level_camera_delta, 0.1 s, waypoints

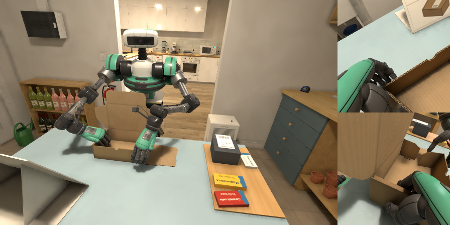R -328 513 691, 9 92 39, 100 -8 -5, 3, tips 20 41 122, 21 59 126, 4 58 123, -13 57 121, -27 56 109. L -123 489 574, -26 94 20, 25 -14 96, 59, tips 14 -10 124, 21 -83 126, 4 -83 125, -13 -84 122, -27 -86 109. Base. Camera 1341, 2 43 90, 100 -4 0

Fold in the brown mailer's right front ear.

R499514501502501501497t500528485i499479491m500495498r500497499l501499500 L475502488501500501499t501500500i500500500m500500500r500500500l499501500 B500500500
